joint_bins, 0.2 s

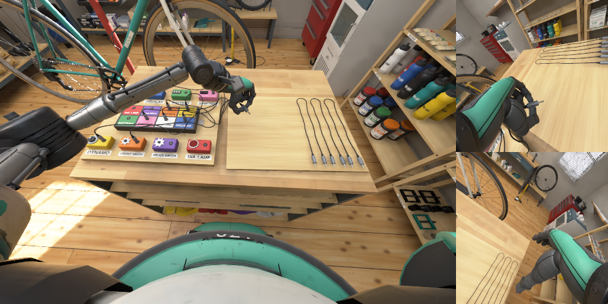R joints 119 52 -75 80 -99 92 -154, 572 -301 431, 0 0 -100, 100 0 0, 96, tips 15 -12 123, 21 106 124, 4 106 125, -13 107 122, -28 104 102. L joints 67 34 -67 104 61 -57 24, 504 -31 108, -5 -19 -98, -73 67 -10, 1, tips 18 -35 106, 19 -56 108, 7 -45 63, -10 -43 56, -22 -42 51. Torso joints 255. Base. Head 3 53. Camera 121 4 472, 51 3 -86, 5 -100 -1

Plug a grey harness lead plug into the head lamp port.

128 128 128 128 128 128 128 255 128 128 128 128 128 128 128 128 128 128 128 128 128 128 128 132 142 134 123 141 129 99 0 128 128 128 128 128 128 128 128 128 128 128 128 128 128 128 128 128 128 128 128 128
